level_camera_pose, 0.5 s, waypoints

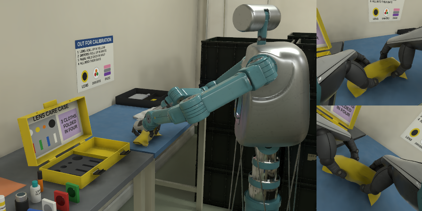R -34 604 1759, -13 98 -17, -92 -5 40, 41, tips 15 19 124, 21 74 125, 3 76 125. L -58 602 1697, 22 78 59, 92 5 -40, 39, tips 15 -19 124, 21 -72 125, 4 -75 125. Base. Camera 1462, 0 26 97, 100 -1 0
R492651690487598483408495540041t500500500i500500500m500500500 L486651674522578559592505460039t500500500i500500500m500500500 B500500500

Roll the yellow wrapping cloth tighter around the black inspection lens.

R491646690487598483408494540023t500511498i500493499m501495499 L485645675521578559591505460024t500491499i500507499m500503500 B499501500
